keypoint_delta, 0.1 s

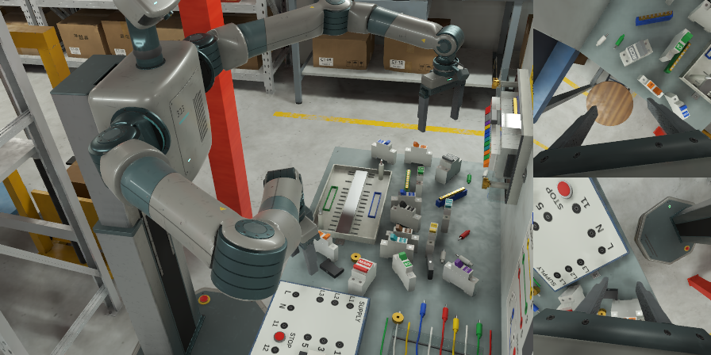R 3 923 870, 12 99 11, -56 -2 83, 64. L 447 866 1356, 0 100 0, -90 0 -44, 114. Base. Camera 977, -6 61 79, 100 9 0

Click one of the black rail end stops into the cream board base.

R495507484533491527529490524 L500500499 B500500500
